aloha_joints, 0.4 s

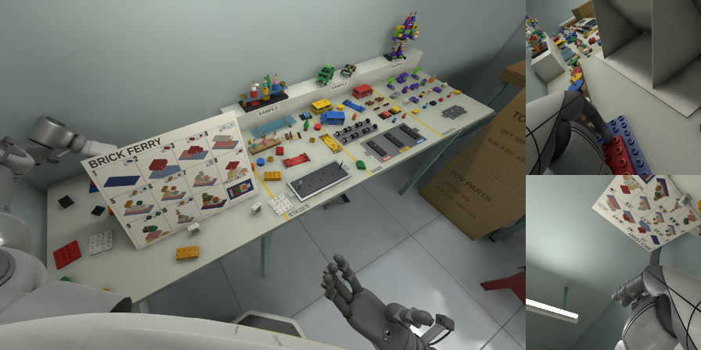R joints -43 20 -23 127 -39 63 -129, 228 -134 334, 13 28 95, 43 85 -31, 104, tips 9 -10 133, 25 112 135, 7 113 135, -11 113 131. L joints 47 64 -117 27 9 74 59, 530 625 30, -13 -6 -99, -50 87 1, 30, tips 14 -18 123, 17 -79 123, 7 -49 68, -11 -47 60. Torso joints 810. Base. Camera 125 16 701, 59 11 -80, 19 -98 0
[0.825, 1.117, -2.039, 0.477, 0.158, 1.292, 1.031, 0.29, 0.014, -0.018, 0.123, 0.017, -0.079, 0.123, 0.007, -0.049, 0.068, -0.011, -0.047, 0.060, -0.755, 0.348, -0.409, 2.212, -0.677, 1.092, -2.249, 1.00, 0.009, -0.010, 0.133, 0.025, 0.112, 0.135, 0.007, 0.113, 0.135, -0.011, 0.113, 0.131, 0.810, 0.000, 0.000, 0.000]

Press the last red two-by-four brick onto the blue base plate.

[0.814, 1.096, -2.046, 0.433, 0.173, 1.317, 1.032, 0.45, 0.011, -0.005, 0.131, 0.016, -0.089, 0.130, 0.007, -0.048, 0.074, -0.011, -0.045, 0.065, -0.751, 0.346, -0.413, 2.212, -0.682, 1.086, -2.247, 1.00, 0.009, -0.010, 0.133, 0.025, 0.112, 0.135, 0.007, 0.113, 0.135, -0.011, 0.113, 0.131, 0.810, 0.000, 0.000, 0.000]
